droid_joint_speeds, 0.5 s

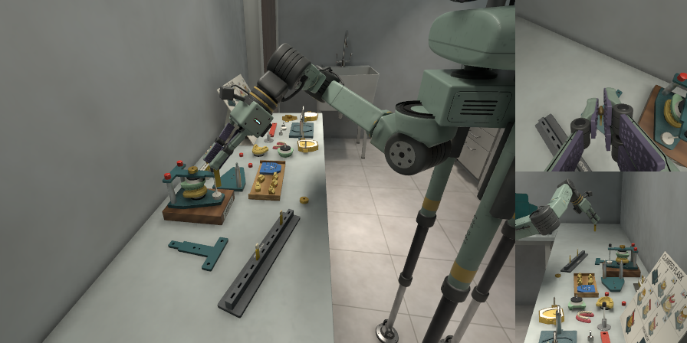R joints 46 106 -60 126 -94 75 53, 668 219 252, 57 42 -71, 58 -81 -1, 6. Torso joints 592. Base. Camera 427 691 503, 26 -84 -48, -96 -27 -5

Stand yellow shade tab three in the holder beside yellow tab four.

[0.02, 0.18, -0.23, -0.26, -0.34, 0.60, 0.89, 1.00, 0.000, 0.000, 0.000, 0.000]
